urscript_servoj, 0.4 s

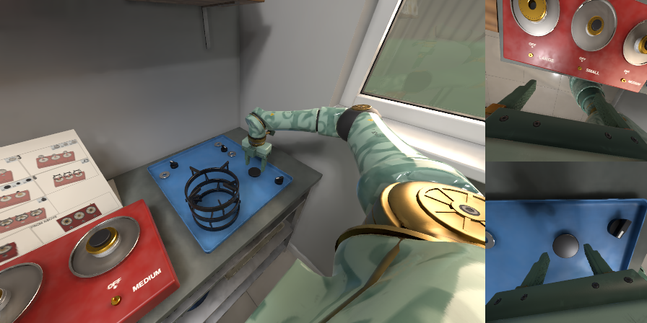R joints 91 64 -97 85 -119 91 69, 497 -439 55, 0 0 -100, -97 -25 0, 66. L joints 158 73 -130 122 155 -121 86, 357 354 283, 0 0 -100, 0 -100 0, 110. Torso joints 332. Base. Head -41 40. Camera 133 -55 518, 58 -50 -64, -65 -76 0
servoj([1.5859, 1.1235, -1.7006, 1.4791, -2.0756, 1.5959, 1.2031]) # right
rq_move(101) # right
servoj([2.7602, 1.2750, -2.2775, 2.1280, 2.6976, -2.1149, 1.5030]) # left
rq_move(0) # left
set_torso([0.332])
set_base([0.000, 0.000, 0.0000])
set_head([-0.7086, 0.6970])

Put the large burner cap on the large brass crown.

servoj([1.5161, 1.0994, -1.6944, 1.4421, -2.0645, 1.5180, 1.2266]) # right
set_base([0.000, 0.000, -0.0002])
